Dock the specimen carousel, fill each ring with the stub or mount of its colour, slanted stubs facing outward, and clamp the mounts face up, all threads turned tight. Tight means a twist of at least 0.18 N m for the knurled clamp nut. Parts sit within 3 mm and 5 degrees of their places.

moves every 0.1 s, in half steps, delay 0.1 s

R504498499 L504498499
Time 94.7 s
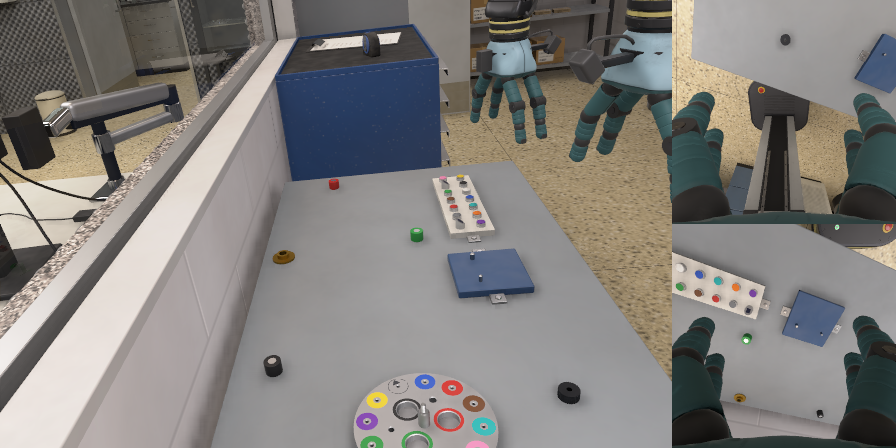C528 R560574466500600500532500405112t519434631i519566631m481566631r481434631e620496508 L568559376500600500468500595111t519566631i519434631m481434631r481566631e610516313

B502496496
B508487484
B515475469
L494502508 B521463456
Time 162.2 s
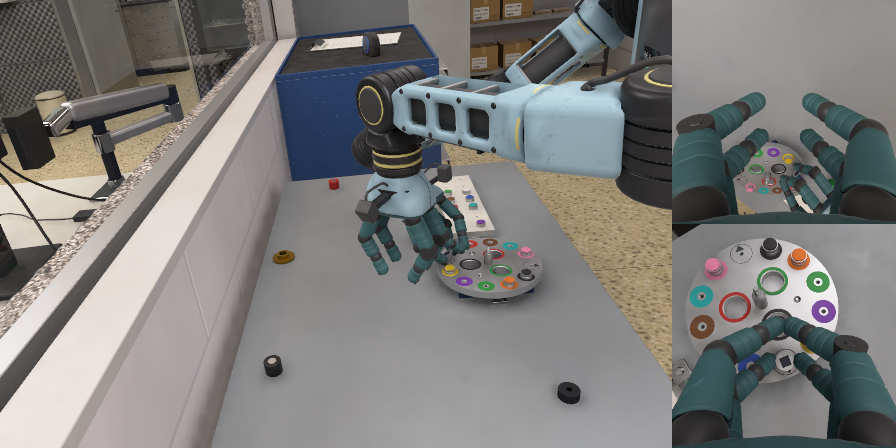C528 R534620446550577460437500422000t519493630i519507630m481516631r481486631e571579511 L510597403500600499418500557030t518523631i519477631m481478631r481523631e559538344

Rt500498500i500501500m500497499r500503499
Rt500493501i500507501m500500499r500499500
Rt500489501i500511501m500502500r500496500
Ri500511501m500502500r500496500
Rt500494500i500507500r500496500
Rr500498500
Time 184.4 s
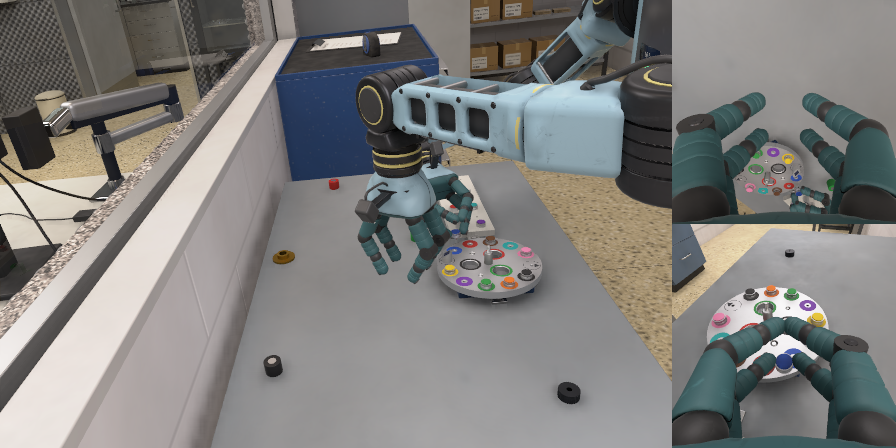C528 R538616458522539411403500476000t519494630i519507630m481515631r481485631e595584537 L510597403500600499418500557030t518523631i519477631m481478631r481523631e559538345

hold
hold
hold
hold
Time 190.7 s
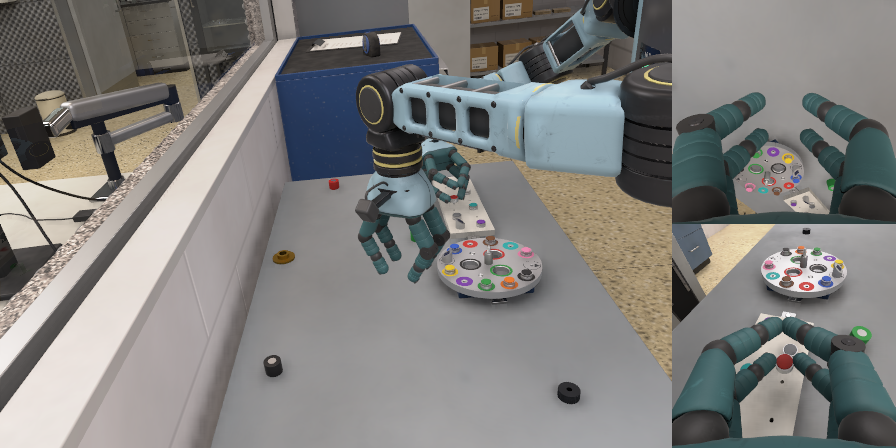C528 R545617497521539411403500477000t519492631i519505630m481516631r481485631e607573552 L510597403500600499418500557030t518523631i519477631m481478631r481523631e559538345

R501484383
R499490373
R499498373e475532466
R499504377e473532461
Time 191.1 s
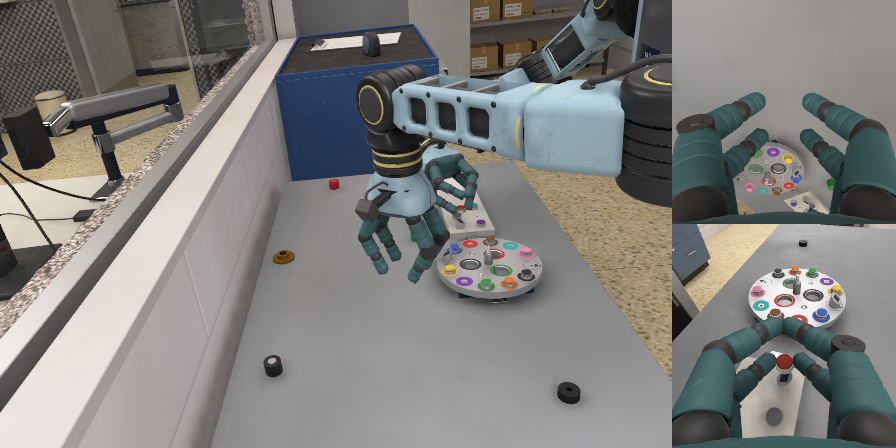C528 R545614477522539411403500477000t519492631i519505630m481516631r481485631e606577549 L510597403500600499418500557030t518523631i519477631m481478631r481523631e559538345

R499512396e476530462
R500516423
R502516453
R502510476
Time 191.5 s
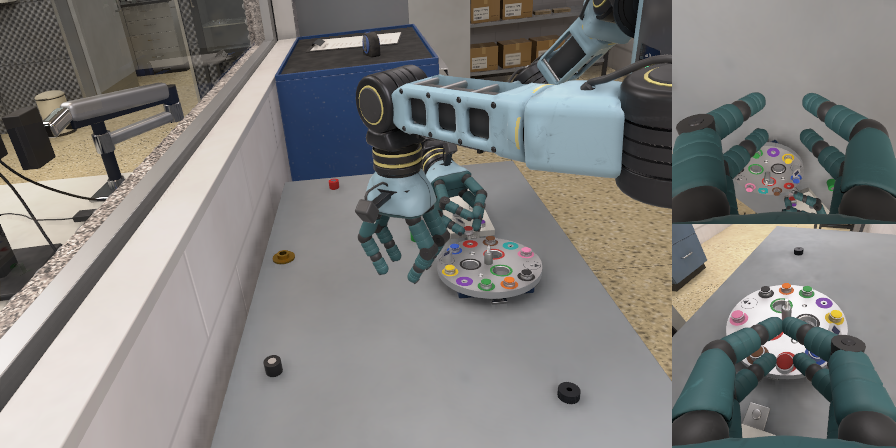C528 R544616461522539411403500476000t519492631i519505630m481516631r481485631e601582543 L510597403500600499418500557030t518523631i519477631m481478631r481523631e559538345

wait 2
R502500499
hold
R502500499
R502502499t500501499
R504506499
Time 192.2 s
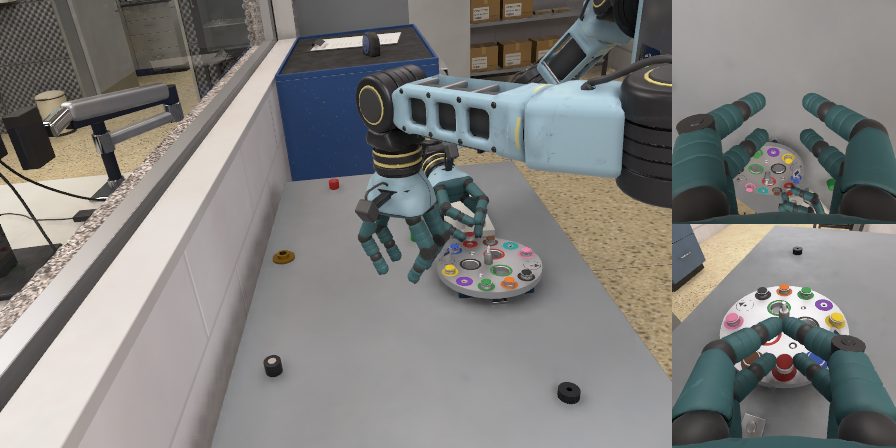C528 R544617459521539410403500477000t519492631i519505630m481516631r481485631e601583541 L510597403500600499418500557030t518523631i519477631m481478631r481523631e559538345

R504512499
R504516499
R502512499
hold
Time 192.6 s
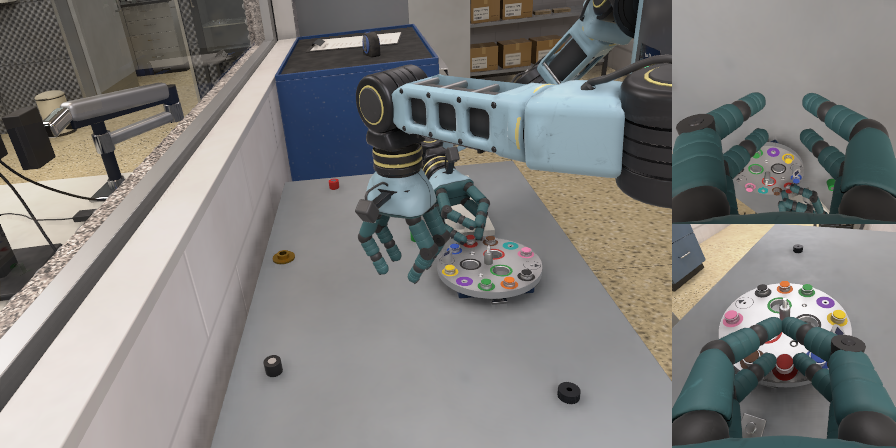C528 R545619459521539410403500477000t519492630i519505630m481516631r481485631e601584540 L510597403500600499418500557030t518523631i519477631m481478631r481523631e559538345

R502502499
hold
hold
Rt500503500
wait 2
Rt500502499
Rt500500499i500498499m500496499r500504499
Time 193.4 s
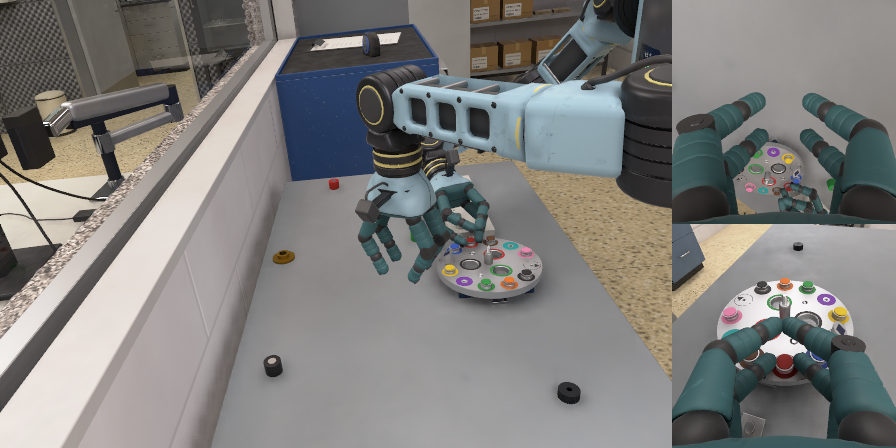C528 R545620459521539410403500477000t519492631i519505630m481516631r481485631e601584540 L510597403500600499418500557030t518523631i519477631m481478631r481523631e559538345

Rt500495500i500504500m500499500r500501500
Rt500491500i500511501m500502500r500497500
Rt500490500i500513500m500503500r500496500
Rt500493500r500496500
Ri500506500
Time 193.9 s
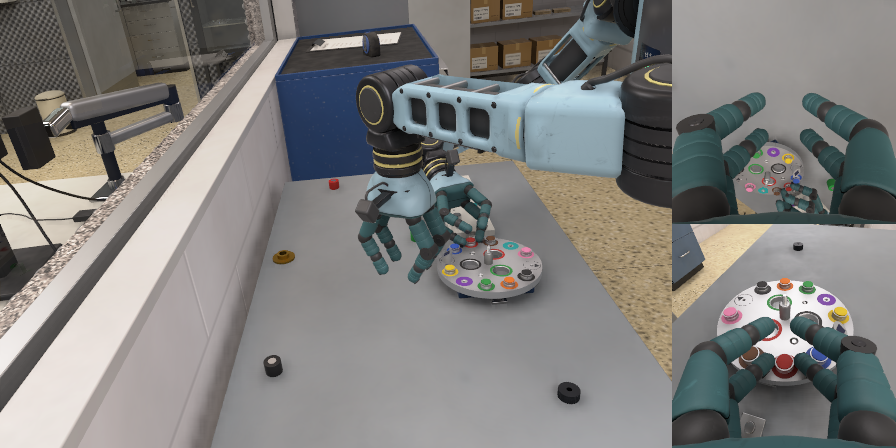C528 R545620459521539410403500477015t519483631i519515631m481517631r481483631e601584540 L510597403500600499418500557030t518523631i519477631m481478631r481523631e559538345

Rm500502500r500497500
Rm500502501
R500494500m500502501
R500482500m500502501r500498501
R500472513r500500501
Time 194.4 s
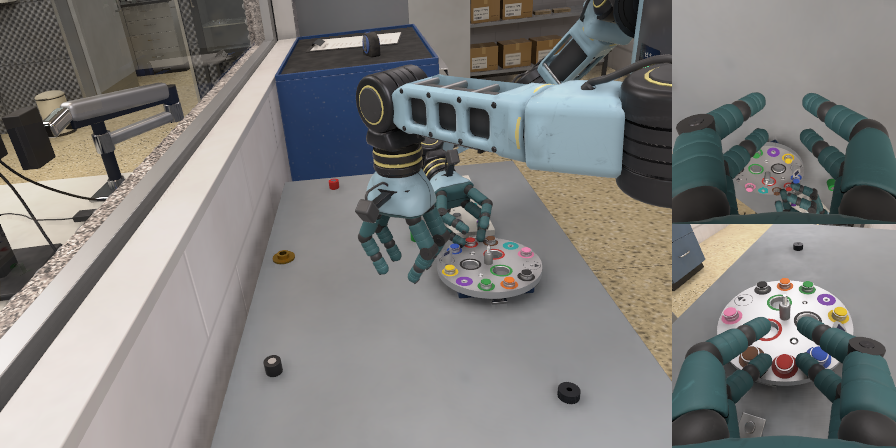C528 R545620459521539411403500477021t519482631i519519631m481519631r481481631e601584540 L510597403500600499418500557030t518523631i519477631m481478631r481523631e559538345

R501468538m500499500
R504480571m500499500
R503498599
R504516605
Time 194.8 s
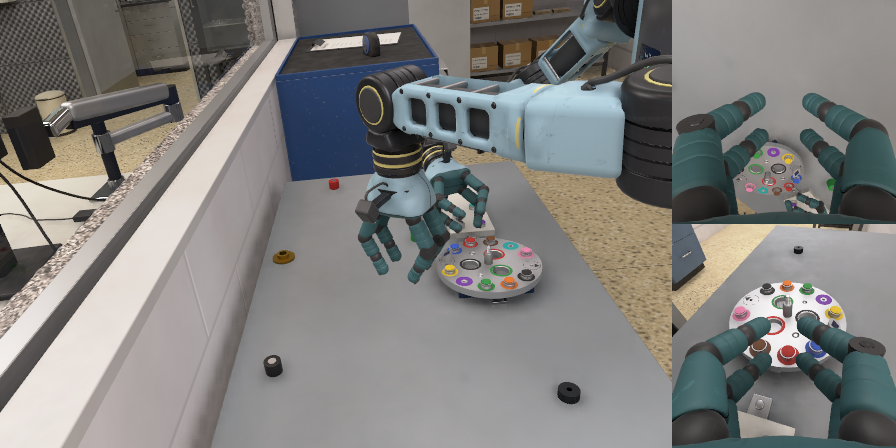C528 R544616466521539411403500477021t519482631i519519631m481519631r481481632e602581544 L510597403500600499418500557030t518523631i519477631m481478631r481523631e559538344

R502530589
R502536559
R502538529r500501499
R503530509
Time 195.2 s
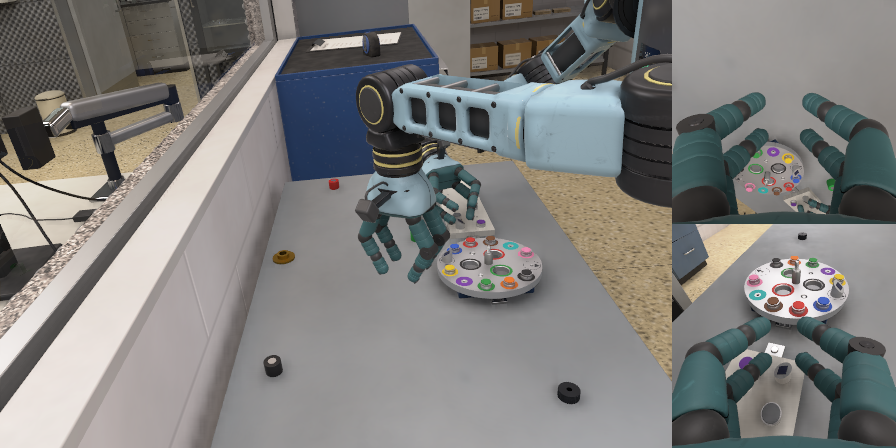C528 R544621481521539410403500477021t519482631i519519631m481518631r481481632e605579547 L510597403500600499418500557030t518523631i519477631m481478631r481523631e559538345

R503518501
hold
hold
hold
Rt500504500i500496500m500494499r500504500
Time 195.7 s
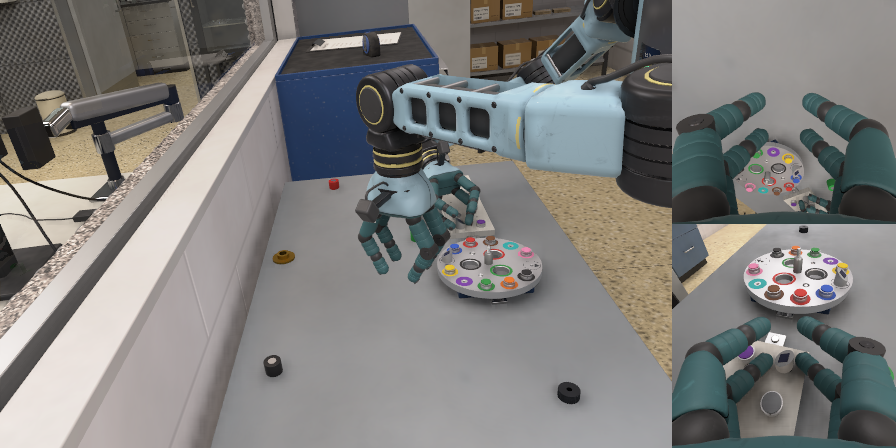C528 R545624481521539410403500477021t519482631i519519631m481518631r481482631e605580546 L510597403500600499418500557030t518523631i519477631m481478631r481523631e559538345

Rm500494499
R502502499t500504500i500496500m500494499
Rt500504500i500496500m500499500r500499500
Rt500504500i500496500m500501500r500499500
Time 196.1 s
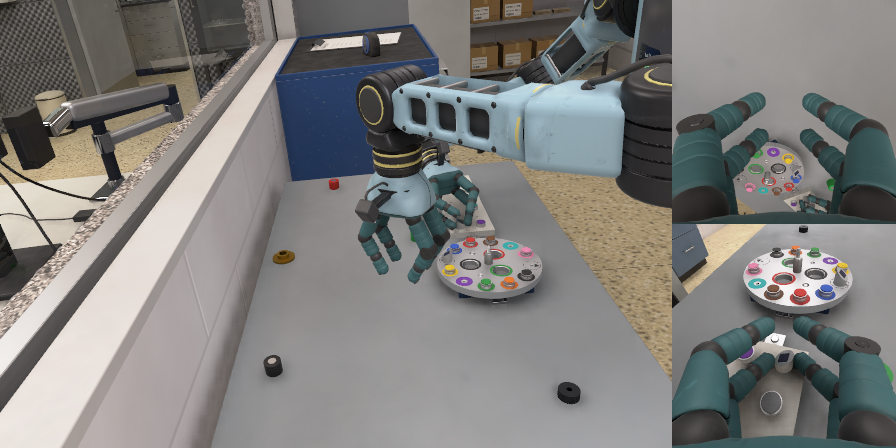C528 R544624481521539410403500477013t519485631i519515631m481516631r481484631e605580546 L510597403500600499418500557030t518523631i519477631m481478631r481523631e559538345

Rt500504500i500496500
Rt500504500i500496500
Rt500504500i500496500
Rt500504500i500496500
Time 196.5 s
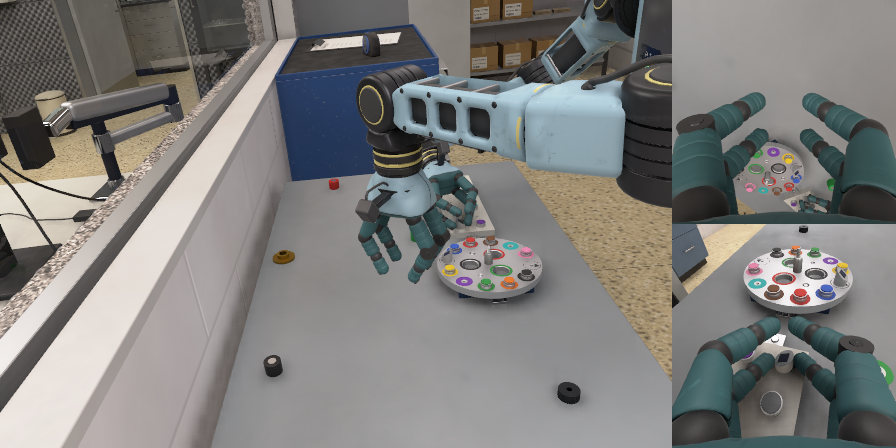C528 R544624481521539410403500477004t519490631i519511631m481516631r481483631e605580546 L510597403500600499418500557030t518523631i519477631m481478631r481523631e559538345

Rt500504500i500496500
Rt500504500i500496500
Rt500501499i500498499m500497499r500502499
Rt500504498i500493497m500492498r500508498
Rt500501499i500496498m500495499r500504499
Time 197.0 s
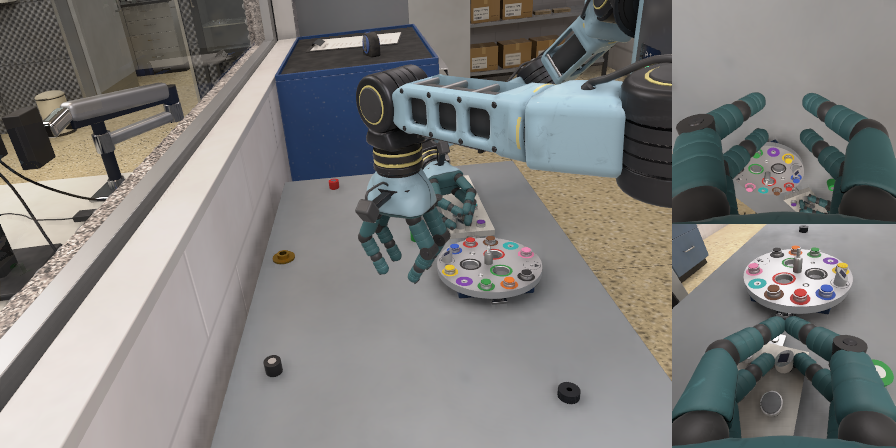C528 R544624481521539410403500477000t519494631i519508631m481516631r481483631e605580546 L510597403500600499418500557030t518523631i519477631m481478631r481523631e559538345

R502496499t500502499i500496498m500495499r500505499
R502488499
R502476499
R502466499
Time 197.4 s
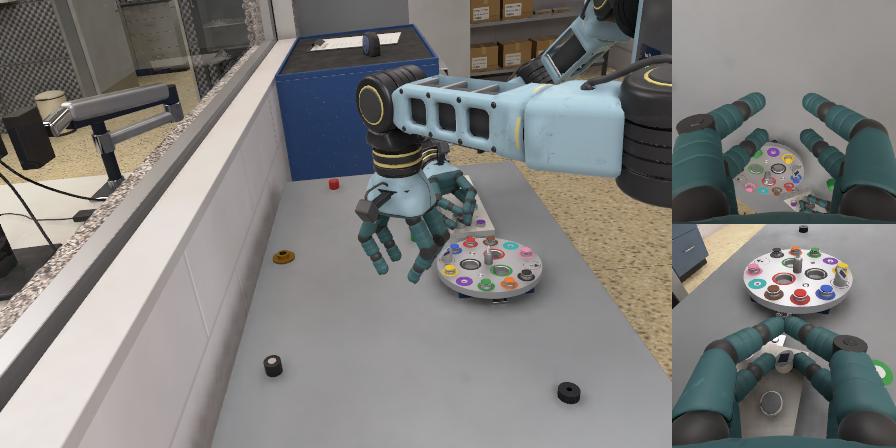C528 R544623481521539411403500477000t519494631i519507631m481515631r481484631e605580546 L510597403500600499418500557030t518523631i519477631m481478631r481523631e559538345

R509462488500502500500
R516462469500504500500
R528464443500508500500e520490514
R541468417500512500500e527492511
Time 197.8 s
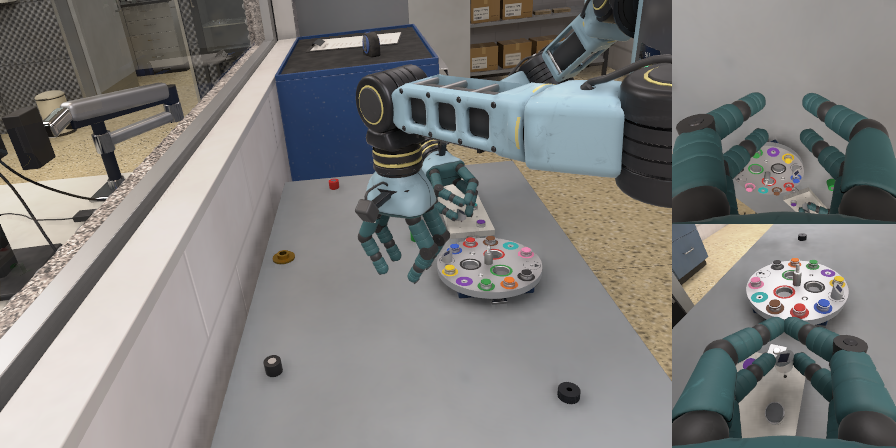C528 R545617480520540410402500478000t519494631i519507630m481515631r481484631e606578548 L510597403500600499418500557030t518523631i519477631m481478631r481523631e559538345

R547474400498516501500e531498508
R552480390498518501500
R553488387498520501500
R555494387498522501500
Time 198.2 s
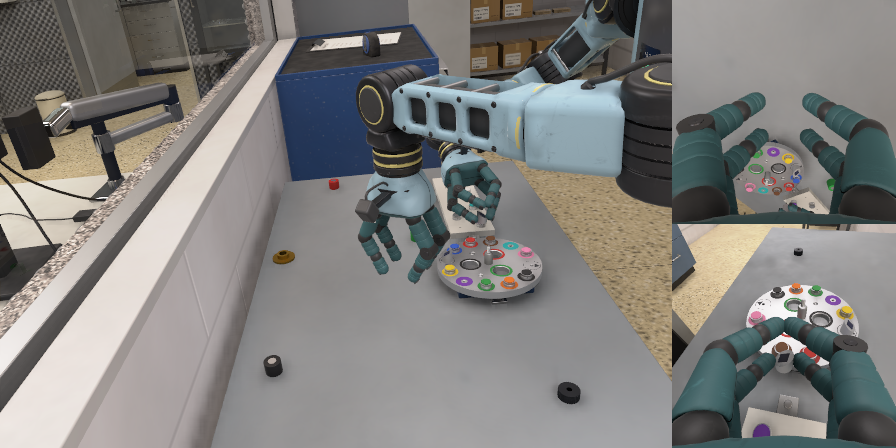C528 R552613464513540409401500486000t519494631i519507630m481515631r481484631e611577550 L510597403500600499418500557030t518523631i519477631m481478631r481523631e559538345

R552502390498520501500
R550510397498518501500
R541518413498514501500
R529524439500510500500
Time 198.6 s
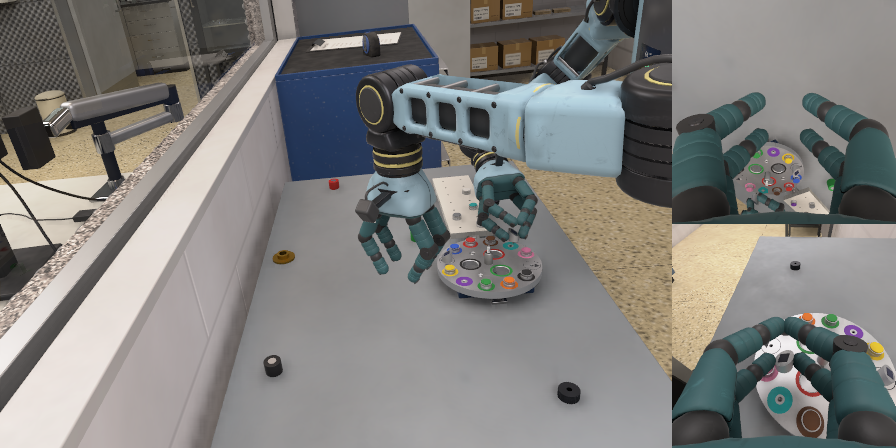C528 R561613445502540408400500497000t519494631i519507630m481515631r481484631e615581548 L510597403500600499418500557030t518523631i519477631m481478631r481523631e559538345

R517524464500506500500
R509516484
hold
hold
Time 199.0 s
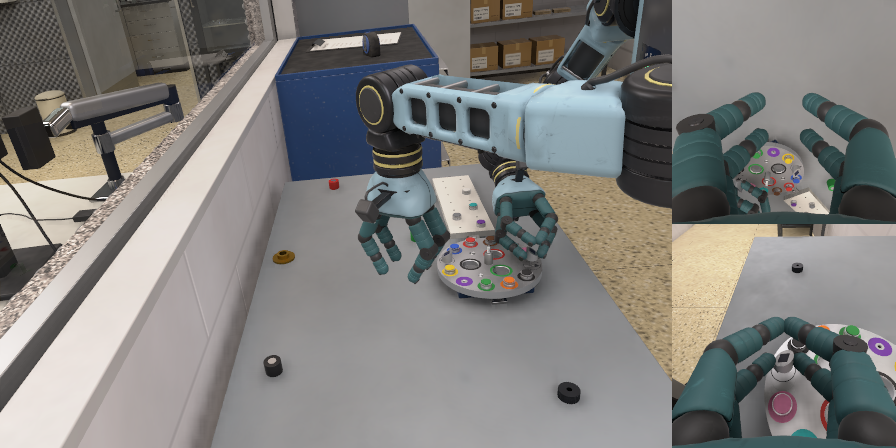C528 R564617437498539408400500502000t519494631i519507630m481515631r481484631e616585544 L510597403500600499418500557030t518523631i519477631m481478631r481523631e559538345

hold
R503502501
R503506501
R503512501
R502516499
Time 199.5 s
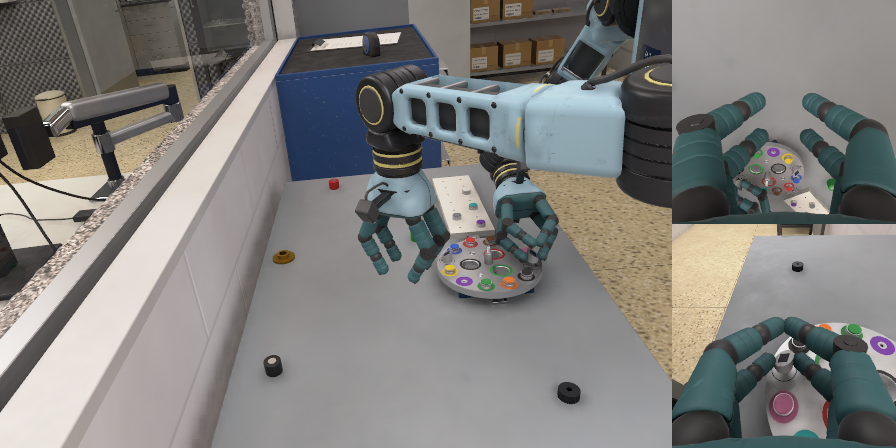C528 R565618437498539408400500502000t519494631i519507630m481515631r481484631e617585544 L510597403500600499418500557030t518523631i519477631m481478631r481523631e559538345

R502512499
hold
R503502501
hold
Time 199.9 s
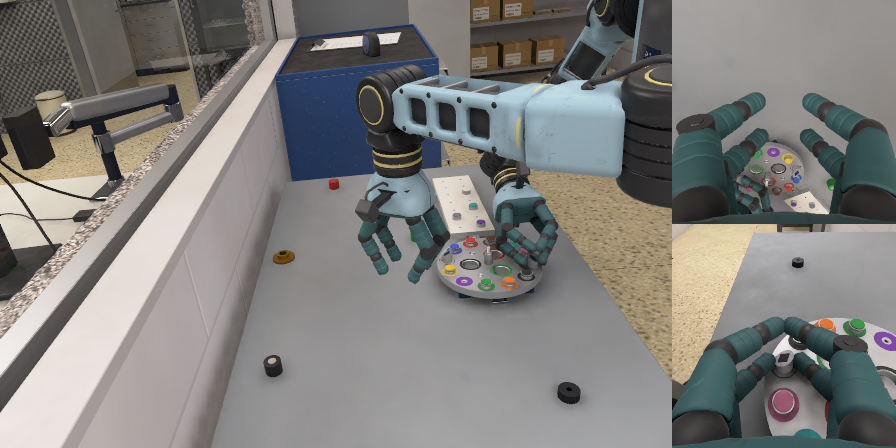C528 R565620437498539408400500502000t519494631i519507630m481515631r481484631e617585543 L510597403500600499418500557030t518523631i519477631m481478631r481523631e559538345

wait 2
Rt500500499i500498499r500504499
Rt500495500i500504500m500499499r500501500
Rt500489501i500510501m500502500r500498500
Rt500489501i500511501m500503500r500497500
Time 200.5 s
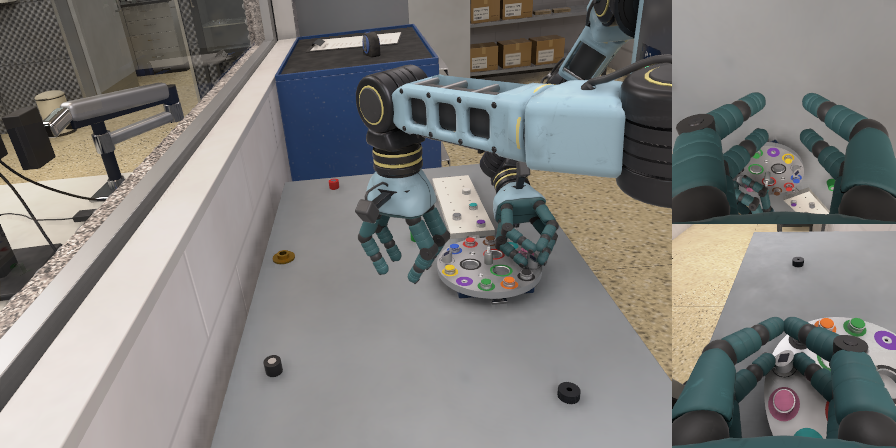C528 R565620437498539408400500502000t519492630i519507630m481515631r481484631e617585543 L510597403500600499418500557030t518523631i519477631m481478631r481523631e559538345

Rm500503500
Ri500505500m500503500
hold
Rm500502500
